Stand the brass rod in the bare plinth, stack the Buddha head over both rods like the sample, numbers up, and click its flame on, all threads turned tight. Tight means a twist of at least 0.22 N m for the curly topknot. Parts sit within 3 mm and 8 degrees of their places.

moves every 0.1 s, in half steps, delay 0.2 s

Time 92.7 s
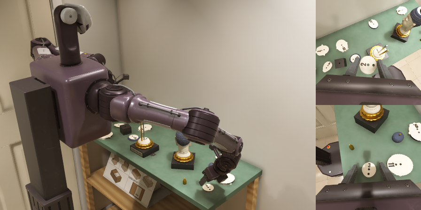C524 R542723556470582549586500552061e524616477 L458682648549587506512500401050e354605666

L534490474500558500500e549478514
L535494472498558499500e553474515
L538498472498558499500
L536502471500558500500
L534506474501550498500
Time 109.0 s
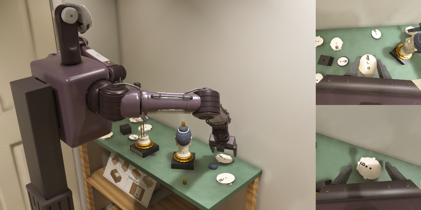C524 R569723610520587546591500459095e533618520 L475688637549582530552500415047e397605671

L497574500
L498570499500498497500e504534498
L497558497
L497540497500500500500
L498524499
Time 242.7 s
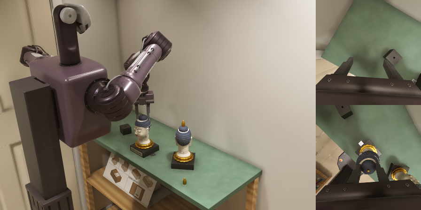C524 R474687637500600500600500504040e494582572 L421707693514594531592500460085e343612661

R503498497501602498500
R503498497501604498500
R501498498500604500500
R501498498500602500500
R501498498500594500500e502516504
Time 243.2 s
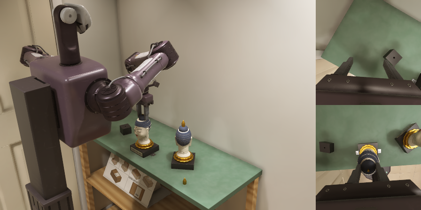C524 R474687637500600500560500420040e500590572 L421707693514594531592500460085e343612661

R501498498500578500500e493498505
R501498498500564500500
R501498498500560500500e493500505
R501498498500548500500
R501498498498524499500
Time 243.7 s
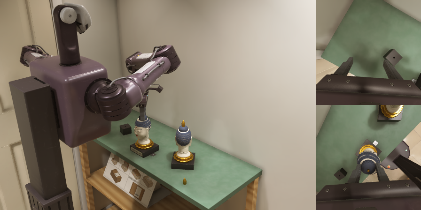C524 R474687637499600500487500401040e502594572 L421707693514594531592500460085e343612661

Re489494506
hold
R501496498500498500500
hold
hold
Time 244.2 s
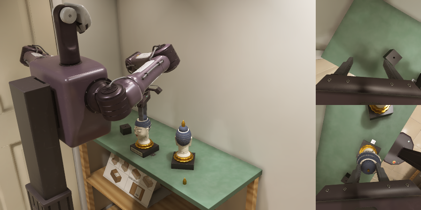C524 R474687637500600500471500404040e501593572 L421707693514594531592500460085e343612661

R501496498500538500500
R501496498500580500500e496506505
R501496498500594500500e492500506
R500496500500596500500e493500505
R500496500500596500500e493498505
R502496501500596500500e492500506
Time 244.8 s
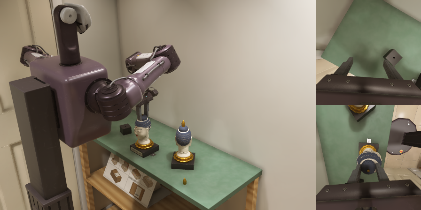C524 R474687637500600500430500428040e502594572 L421707693514594531592500460085e343612661

R503496500500596500500e496504505
R503496500501594498500e497504503
R503496500501580498500
R503496500501566498500
R503496500501560498500
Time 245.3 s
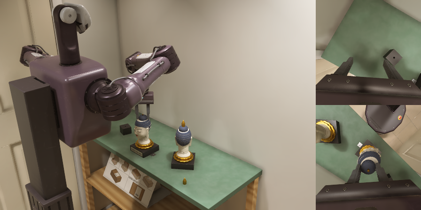C524 R474687637500600499401500511040e502595572 L421707693514594531592500460085e343612661

R503496500501556498500
R503496500501534498500
R503496500501512498500
Re490490505
hold
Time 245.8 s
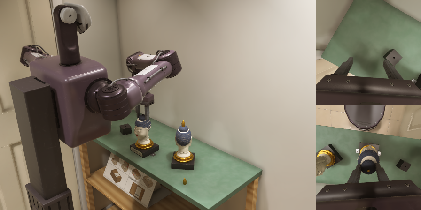C524 R474687637499600500419500559040e503599572 L421707693514594531592500460085e343612661

hold
R503496500501498498510
R503496500501498498509
hold
hold
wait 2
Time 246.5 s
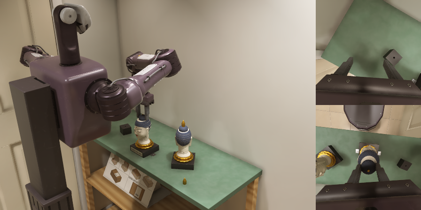C524 R474687637499600500420500560040e503598572 L421707693514594531592500460085e343612661

R498498496500492500500
R498498496500456500500
R497498497500416500500
R500500497500400500500
R500500497500398500500e485472502
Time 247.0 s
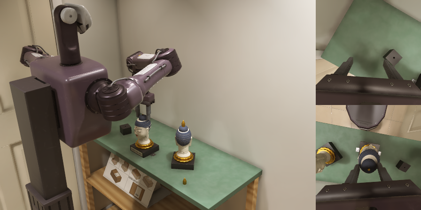C524 R475687637500600500412500548049e503597572 L421707693514594531592500460085e343612661

R500498497502398501500
R500498497502396501500
R500498497501396498500e479470503
R498498496501398498500
R498498496500398500500
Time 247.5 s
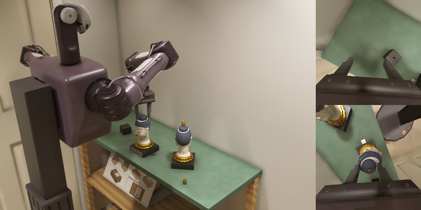C524 R474687638499600500411499455049e500590572 L421707693514594531592500460085e343612661

R501498496500398500500
R501498496500398500500
R501498496500398500500e489494504
R500498497500398500500e497502503
R500498497502398501500e497502503
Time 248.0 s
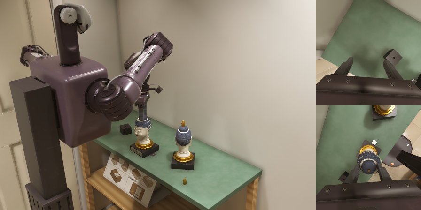C524 R474687637500600500488500401049e494582572 L421707693514594531592500460085e343612661

R500498497502398501500e497504503
R500498497500396500500e499508504
R500498497500396500500e496504505
R500500497500398500500e495500503
R498500496500398500500e497502503
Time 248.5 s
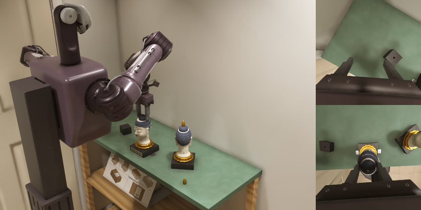C524 R474687637500600500576500435049e494582572 L421707693514594531592500460085e343612661

R498498496502396501500e497502503
R500498497502398501500e502506501
R501498496501398498500e500506503
R500498497500398500500e496504505
R500498497500404500500e499506504
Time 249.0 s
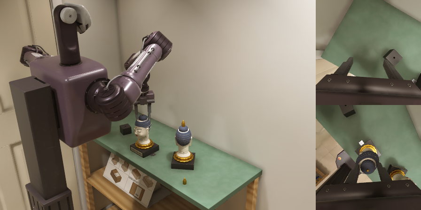C524 R474687637500600500596500527049e494582572 L421707693514594531592500460085e343612661

R500498497500440500500
hold
R500500497500498500500
R500500497500500500477
hold
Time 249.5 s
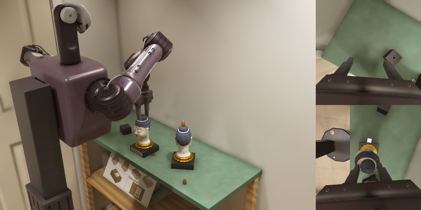C524 R474687637500600500560500580049e494582572 L421707693514594531592500460085e343612661

hold
hold
hold
hold
R501498498503508500500
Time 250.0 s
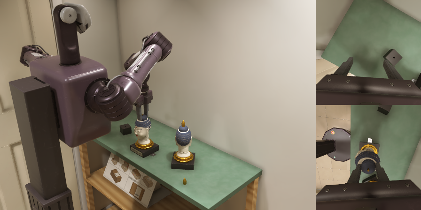C524 R474687637500600499559501580040e494582572 L421707693514594531592500460085e343612661

R501498498503544500500
R501498498501582498500
R501498498501600498500
R501498498501602498500
R503498500501602498500
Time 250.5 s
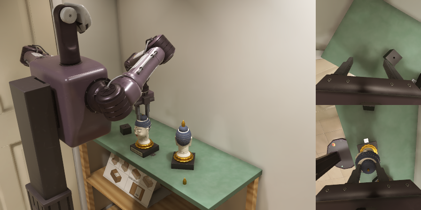C524 R474687637500600499587501549040e497585572 L421707693514594531592500460085e344612661

R503498500501602498500
R503498497501604498500
R503498497500606500500e502518504
R503498497500606500500
R501498496500604500500e496504505
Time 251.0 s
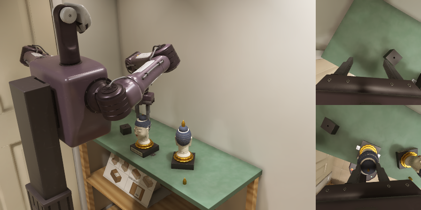C524 R474687637500600500590500456041e502593572 L421707693514594531592500460085e343612661

R500498494500604500500e495498503
R498498496500602500500e493500505
R498498496500586500500
R500498497500572500500e493498505
R498500499500564500500
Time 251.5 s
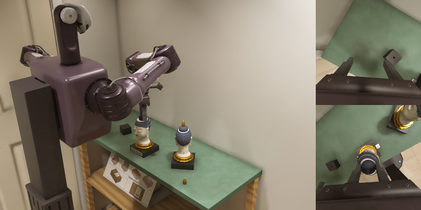C524 R474687637500600500518500402041e502594572 L421707693514594531592500460085e343612661

R498498499500556500500
R498498499500536500500
hold
hold
R498498499502528501500e492488503
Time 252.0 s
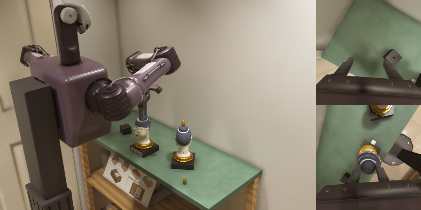C524 R475687637500600499473500404040e502595572 L421707693514594531592500460085e343612661

R498498499502554501500
R500498500500560500500e497506503
R501500498500560500500e493500505
R500500500501556498500
R500498500501548498500
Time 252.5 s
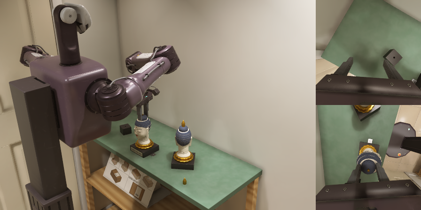C524 R474687637500600499441499419040e502595572 L421707693514594531592500460085e343612661

R501498498500530500500
hold
hold
R501498498503510500500e496494502
R501498498503518500500
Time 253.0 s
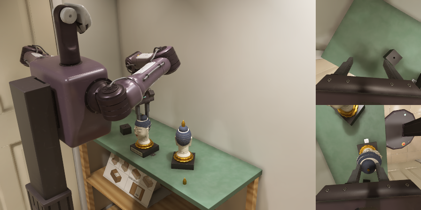C524 R474687637500600499421500438040e502595572 L421707693514594531592500460085e343612661

R501498498500518500500e492492503
R501498498500514500500
R501498498500510500500
R504498498500508500500
R503498497501506498500
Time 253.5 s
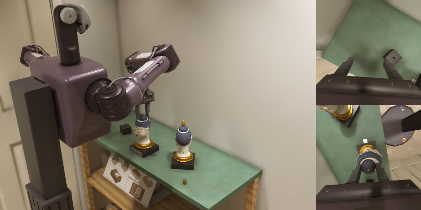C524 R474687637500600500415500448040e501594572 L421707693514594531592500460085e343612661

hold
hold
R501498498500502500514
hold
hold
hold
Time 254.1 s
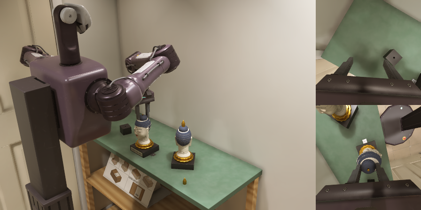C524 R474687637500600499413499451040e501594572 L421707693514594531592500460085e343612661

R501500496
hold
R498496496
R498476496e493482499
R501456490500498500497e495464490
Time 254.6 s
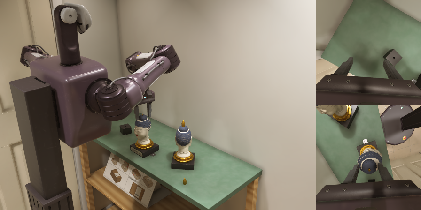C524 R475687637500600500413500451054e502594572 L421707693514594531592500460085e343612661

R507456458e521464470
R512472423500496500500e546474450
R516496397500494500500e561488436
R519520381500492500491e565500429
R520530377500492500500
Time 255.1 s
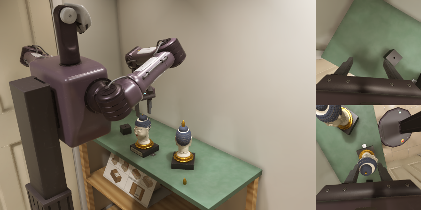C524 R476679626500600500414500449051e507586565 L421707693514594531592500460085e343612661

R524534378499492502496
R536540386499492502500
R548548393500492500497e544520416
R560554404498492499500e537522418
R574558416498492499500e530526417
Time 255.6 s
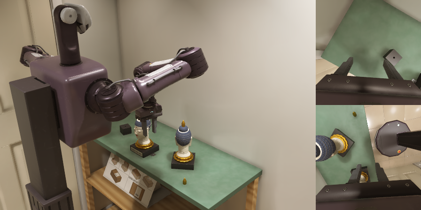C524 R484689594500600501418500443035e524589542 L421707693514594531592500460085e343612661

R583562429500492500500e523530419
R586564437500492500497e521544415
R587564443500494500500e516560418
R584562446500494500500e508560427
R567556457500494500500e502550449
